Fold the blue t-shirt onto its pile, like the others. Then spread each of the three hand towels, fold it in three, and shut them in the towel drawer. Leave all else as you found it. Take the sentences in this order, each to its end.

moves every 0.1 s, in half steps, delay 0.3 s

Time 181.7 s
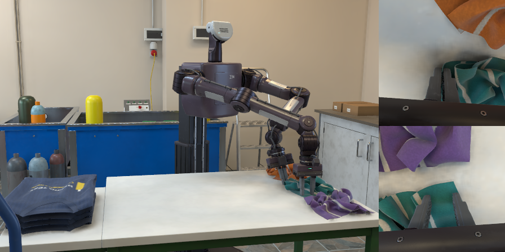C509 R621640649501600495401500484033e556544684 L608639684522593472597481515002e638547756

hold
R492504504499500502496
hold
hold
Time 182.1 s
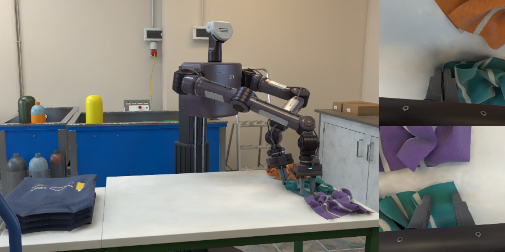C509 R621640649501600495401501484033e556543684 L608639684522593472597481515002e638547756

hold
hold
hold
R490504503502500501495
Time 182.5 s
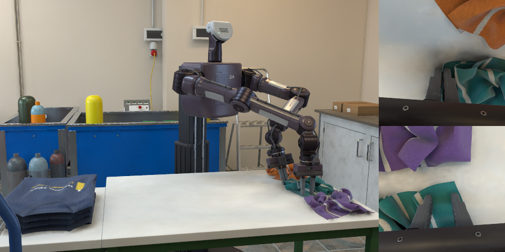C509 R621640649501600494401500484029e556544684 L608639684522593472597481515002e638547756

hold
hold
hold
R488504504499500502495
hold
